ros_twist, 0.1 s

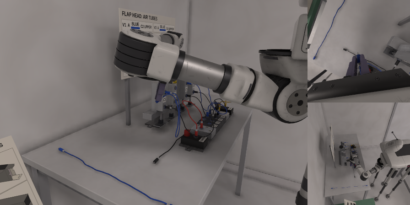R 657 -138 1076, 19 15 -97, 64 -77 0, 11. Base. Camera 256 586 1300, 48 -83 -28, -86 -50 1

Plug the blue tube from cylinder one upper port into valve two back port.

twist: {linear: {x: -0.134, y: -0.179, z: 0.055}, angular: {x: -0.40, y: 0.42, z: 0.36}}
gripper: {position: 0.000}
cmd_vel: {linear: {x: 0.000, y: 0.000}, angular: {z: 0.00}}
